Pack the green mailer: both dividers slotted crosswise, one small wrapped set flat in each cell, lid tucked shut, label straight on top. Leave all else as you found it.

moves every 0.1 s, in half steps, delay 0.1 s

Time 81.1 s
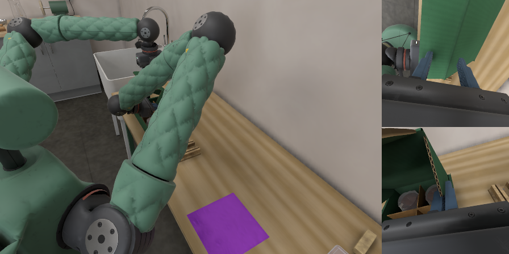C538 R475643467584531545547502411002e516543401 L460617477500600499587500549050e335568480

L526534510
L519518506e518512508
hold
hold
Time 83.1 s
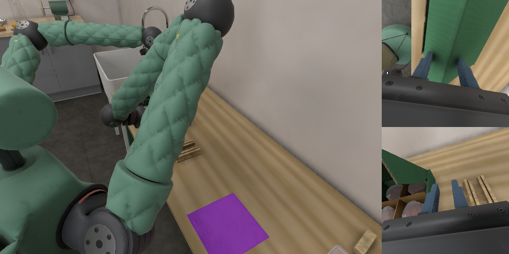C538 R477642442580539546548505413025e511529388 L463624479500600499588501548049e338571482

R570516531492490546500e646534413
R569516535491488548500e645546408
R566514536491486548511e639558406
R568516537490486549500e631566406
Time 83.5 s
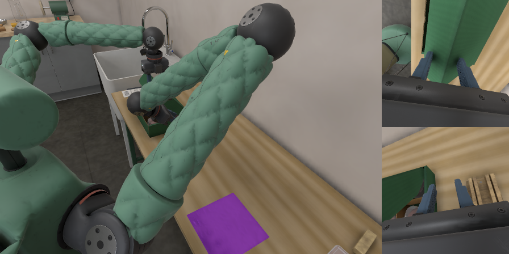C538 R491646450558566548552515416047e539533369 L463624479500600499587501548049e338571482

R571518540490486551508e624580410
R569520545489486555500e617600422
R568524556488484557503e608614440
R560530568488484557500e585614471
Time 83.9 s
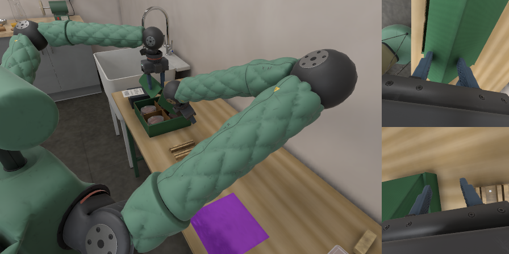C538 R506651459524586545552528419060e565549349 L463624479500600500587500548049e337571482

R549534577489486553500
R532538584491488548500
R519542590492488544500
R496542591493490535500
